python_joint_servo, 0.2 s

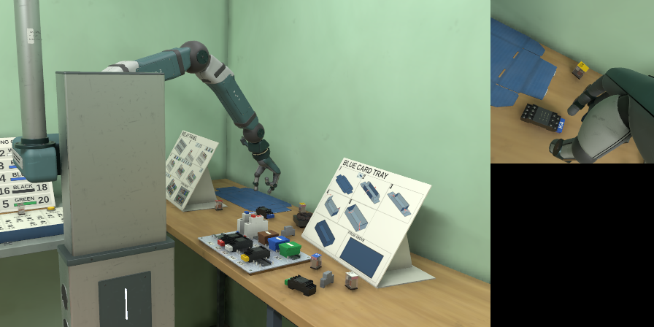R joints 80 65 75 14 26, 204 -645 116, 23 18 -95, -18 -96 -23, 25, tips 15 19 124, 15 74 125, 7 44 75. Torso joints 792. Base. Camera -1293 361 556, 84 -52 -19, -52 -85 2
arm.servo_j([1.395, 1.131, 1.312, 0.247, 0.453])
arm.gripper.move(0.025)
arm.move_thumb(0.015, 0.019, 0.124)
arm.move_index(0.015, 0.074, 0.125)
arm.move_middle(0.007, 0.044, 0.075)
torso.move(0.792)
base.move(0.000, 0.000, 0.000)

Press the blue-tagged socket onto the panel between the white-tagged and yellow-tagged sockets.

arm.servo_j([1.374, 1.213, 1.216, 0.189, 0.311])
arm.move_middle(0.007, 0.044, 0.074)
